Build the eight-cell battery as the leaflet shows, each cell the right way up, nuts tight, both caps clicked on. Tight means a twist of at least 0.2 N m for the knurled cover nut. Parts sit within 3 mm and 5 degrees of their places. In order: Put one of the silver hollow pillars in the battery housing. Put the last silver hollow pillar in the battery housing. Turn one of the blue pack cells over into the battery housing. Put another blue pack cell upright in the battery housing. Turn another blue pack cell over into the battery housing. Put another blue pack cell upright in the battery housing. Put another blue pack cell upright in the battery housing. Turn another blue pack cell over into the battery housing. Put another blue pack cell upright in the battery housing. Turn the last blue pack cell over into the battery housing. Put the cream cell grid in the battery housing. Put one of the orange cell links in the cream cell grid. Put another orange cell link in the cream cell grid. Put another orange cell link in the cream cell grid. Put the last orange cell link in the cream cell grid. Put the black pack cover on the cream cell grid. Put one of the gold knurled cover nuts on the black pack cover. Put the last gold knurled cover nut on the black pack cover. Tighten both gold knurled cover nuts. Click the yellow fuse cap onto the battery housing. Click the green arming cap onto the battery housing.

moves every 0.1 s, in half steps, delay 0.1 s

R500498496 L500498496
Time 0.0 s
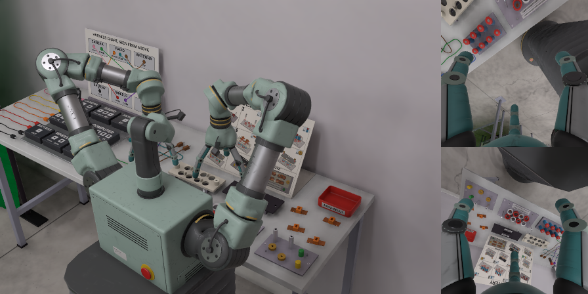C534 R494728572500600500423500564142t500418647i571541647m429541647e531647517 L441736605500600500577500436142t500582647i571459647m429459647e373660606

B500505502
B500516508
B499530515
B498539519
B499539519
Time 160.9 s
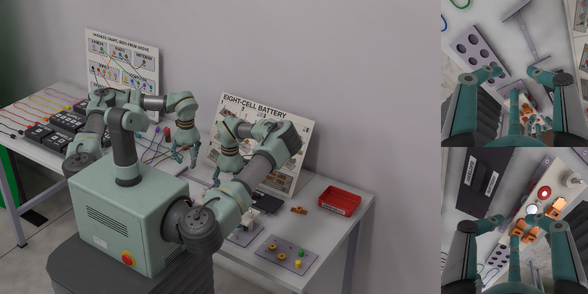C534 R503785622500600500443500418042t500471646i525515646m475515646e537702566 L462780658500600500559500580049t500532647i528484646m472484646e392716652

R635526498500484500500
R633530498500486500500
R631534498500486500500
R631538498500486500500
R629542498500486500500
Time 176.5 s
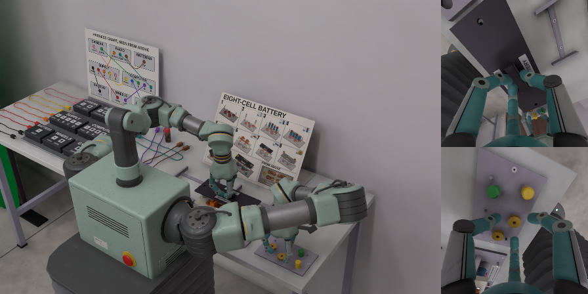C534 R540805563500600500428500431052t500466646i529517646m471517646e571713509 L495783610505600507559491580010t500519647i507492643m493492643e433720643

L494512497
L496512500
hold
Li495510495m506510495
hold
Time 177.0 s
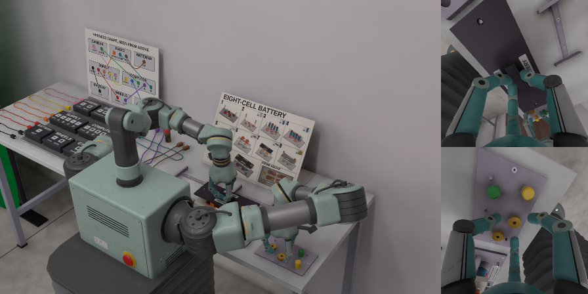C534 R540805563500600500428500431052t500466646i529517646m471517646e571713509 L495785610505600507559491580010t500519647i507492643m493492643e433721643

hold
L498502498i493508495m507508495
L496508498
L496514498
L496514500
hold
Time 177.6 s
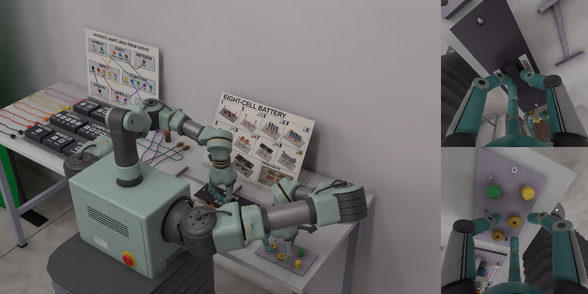C534 R540805563500600500428500431052t500466646i529517646m471517646e571713509 L495787610505600507559491580010t500519647i507492643m493492643e433722643

hold
hold
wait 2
R496506500t500504500i496498500m503498500 Lt500492497i497504498m503504498
R496514500 Lt500501500i499500500m501500500
R496522500t500504500i496498500m503498500 Lt500502500i501499500m499499500
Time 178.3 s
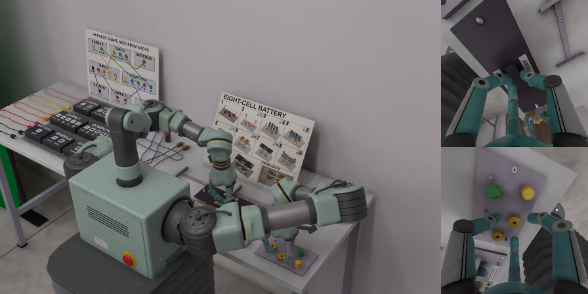C534 R540806563500600500428500431051t500467646i529517646m471517646e571713509 L495788610505600507559491580011t500519647i507492643m493492643e433723643

R498522500t500504500i496498500m503498500e501524506 L498496500t500503500i503499500m497499500
R498516500t500504500i496498500m503498500e502524502 L498484498t500503500i504498500m496498500
Rt500504500i496498500m503498500 L494468499500498500500t500506499i510496501m490496501
Rt500504500i496498500m503498500 L481446506498492500500t500504499i511497502m489497502
Rt500504500i497498500m503498500 L464432516498482500500i510498502m490498502
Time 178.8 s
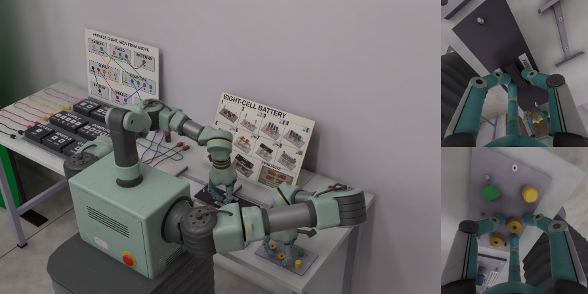C534 R540810563500600500428500431038t500474646i523514646m476514646e571717510 L495786610505600507559491580020t500524647i511489644m489489644e433722643

Rt500504500i497497500m503498500 L442434532496470500500i507499502m493499502
Rt500504500i497497500m503498500 L427446544496460500500
R496496500t500504500i496498500m503498500 L416460555494452499500
Rt500504500i496498500m503498500 L413470559494450499500
Rt500504500i496498500m504498500 L411476563494450499500
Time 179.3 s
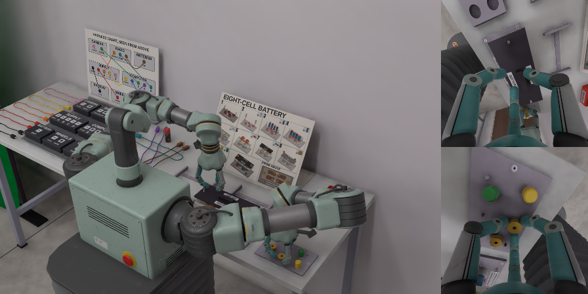C534 R540810563500600500428500431027t500480646i518510646m480511646e571717510 L484775616504600506541493591035t500526646i522487646m478487646e420716648

Rt500499500i501500500 L409480563496450502500
R498486500i501500500m504498501 L407482562496450502500
R496470500t500503499i496498498m502499499e501492494 L407484562496448502500
R489444509t500507498i491495497m506497497 L407488564496448502500
R478422520t500506498i492496497m504498497 L404490566496450502500
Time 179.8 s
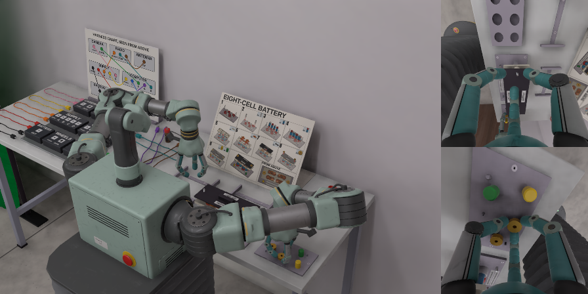C534 R540808563500600500428500431024t500480646i518510647m483509647e571716509 L466771630503600503506497600035t500526646i522487646m478487646e399716652

R458410540t500505498i493496497m506497497 L402494570496450502500
R437410558 L398500571496450502500
R422420572 L398508571498454504500
R415432581 L402516570498460504500
R410444587 L424522554498472502500
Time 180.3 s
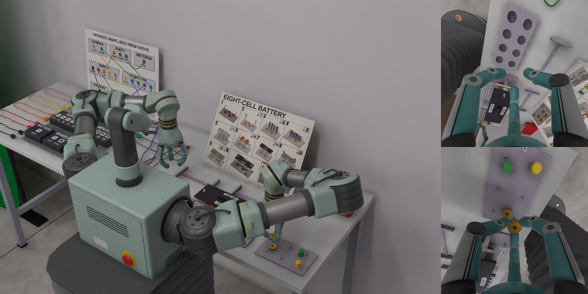C534 R531792572500600500428500431022t500482646i516510647m483510646e568708517 L447771644501600501471500596035t500526646i522487646m478487646e376717651

R408452589e447472619 L448524535
R406460590e439474618 L472518515
R404466590
R404470592
R402474592
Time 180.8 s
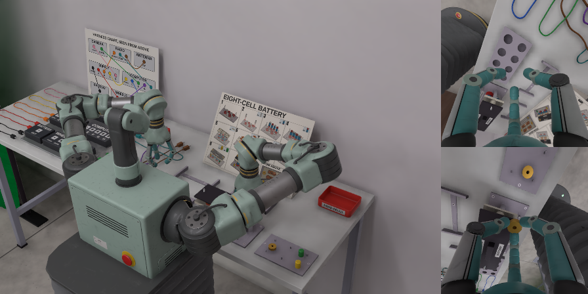C534 R512783590500600500428500431022t500482646i516510647m483510646e558702541 L436775652500600499459501591035t500526646i522487646m478487646e365720648

R404480592
R402484592
R403490594
R404494592
R408502587
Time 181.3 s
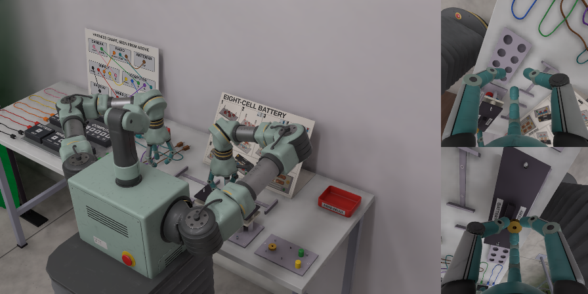C534 R493779610500600500428500431022t500482646i516510647m483510646e541701562 L436775652500600500459500591035t500526646i522487646m478487646e365720648

R417510578
R437518558t500505498i492496496m507497497
R460520538t500506498i491495496m508497497
R480514518t500507497i490495495m509496496
Rt499505498i493496497m506498497
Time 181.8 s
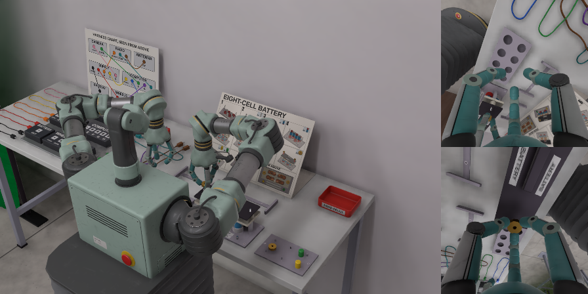C534 R477782626500600499428500431021t500482646i516510646m483510646e523706576 L436775652500600500459500591035t500526646i522487646m478487646e365720648

hold
hold
hold
hold
L500498498
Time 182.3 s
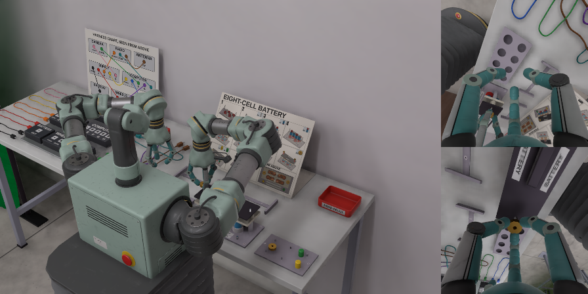C534 R476783627500600500428500431021t500482646i516510647m483510646e523706576 L436775652500600500459500591035t500526646i522487646m478487646e365720648

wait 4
R503498494 L503496494
L505496494
hold
hold
hold
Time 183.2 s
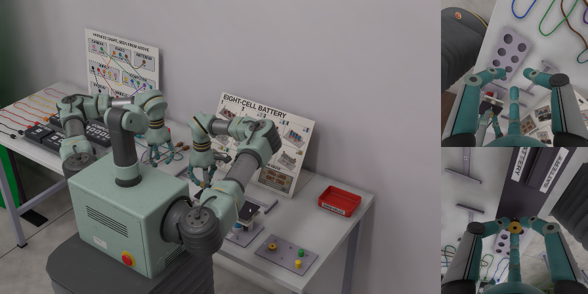C534 R476783626500600500428500431021t500482646i516510647m483510646e523706576 L436775652500600500459500591035t500526646i522487646m478487646e366720648

hold
R500502496
R503506494
R503510494
R503512494
R500514496
R500514496500506502500
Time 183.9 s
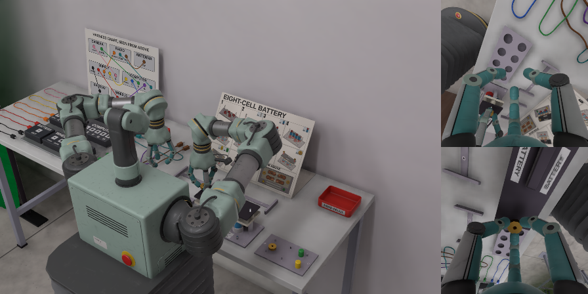C534 R477785626500600500428500431021t500482646i516510647m483510646e524707576 L436775652500600500459500591035t500526646i522487646m478487646e366720648

R500510496500538502500
R500506496500576500500
R500500496500606500500
R500500496500618500500t499505498i491497496m507496497
R500500498500624500500t499506498i490497496m508495497 L500498498
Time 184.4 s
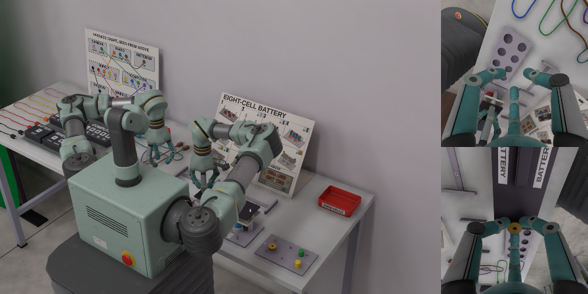C534 R477787626500600500410500457021t500483646i516509646m483511646e524710576 L436775652500600500459500591035t500526646i522487646m478487646e366720648

R500500498500618500500t499507497i489496495m509494496
R500500498500586500500t499506497
R500500498500548500500t499506497
Rt499506497
Rt499506498i490496496m508495497
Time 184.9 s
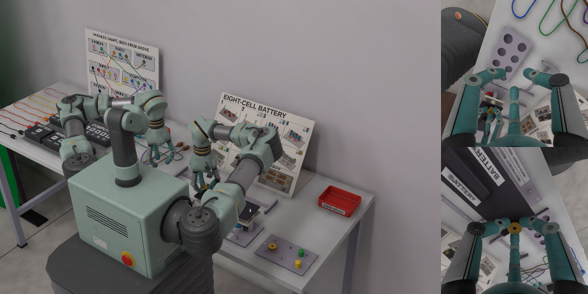C534 R476787626500600500403500525021t500483646i515509646m483510646e525713576 L436775652500600500459500591035t500526646i522487646m478487646e366720648

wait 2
R502498498t500503499i495498498m504497499 Lt500499500
Rt500500499i499500500m500500499 L500496496
Rt500498500i501501500m499501500 L505488494500496500500
R502496498t500497500i502501500m498501500 L511478489500490500500
R500484498t500496500i503502500m497502500 L528472479502476500500
